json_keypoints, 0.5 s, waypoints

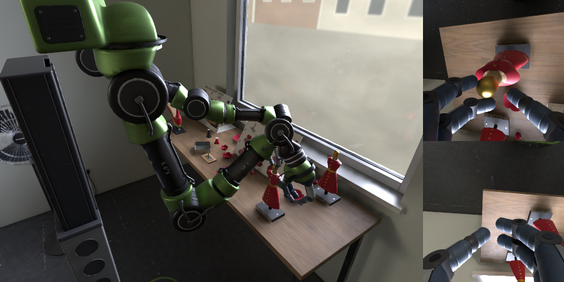R 479 -380 1188, 17 3 -98, -18 98 0, 7, tips 0 -13 145, 12 11 146, -12 11 147. L 675 -92 1077, -4 -29 -96, 15 94 -30, 23, tips 0 25 145, 12 -28 147, -12 -4 139. Base. Camera -55 -763 1737, 45 75 -49, 85 -52 -2
{"right": {"points": [458.0, -383.2, 1305.9, 480.9, -393.2, 1187.7, 476.2, -366.5, 1187.7], "thumb": [0.0, -12.8, 145.0], "index": [11.5, 11.5, 146.4], "middle": [-11.5, 11.3, 146.7]}, "left": {"points": [679.6, -56.8, 1192.0, 677.9, -71.5, 1071.0, 671.5, -112.5, 1083.8], "thumb": [0.0, 24.7, 144.6], "index": [11.5, -27.7, 147.3], "middle": [-11.5, -3.9, 138.7]}, "base": [0.0, 0.0, 0.000]}

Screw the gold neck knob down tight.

{"right": {"points": [456.1, -384.3, 1306.1, 479.2, -394.4, 1188.0, 474.4, -367.4, 1187.9], "thumb": [0.0, -12.7, 145.0], "index": [11.5, 11.8, 147.0], "middle": [-11.5, 11.3, 146.4]}, "left": {"points": [674.7, -62.4, 1191.8, 671.9, -80.7, 1071.9, 666.3, -115.1, 1082.8], "thumb": [0.0, 13.8, 145.5], "index": [11.5, -26.1, 146.5], "middle": [-11.5, -12.8, 147.0]}, "base": [0.0, 0.0, -0.001]}
